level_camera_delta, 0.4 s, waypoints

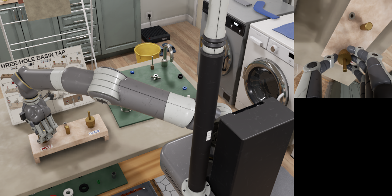R -465 952 998, 0 100 0, 82 0 -58, 35, tips 0 -26 175, 30 20 177, 0 33 179, -30 20 177. Base. Camera 1054, -1 61 79, 100 2 0

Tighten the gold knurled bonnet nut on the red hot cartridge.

R500501501500500500506t500496500i500504500m500503500r500504500 B500500500
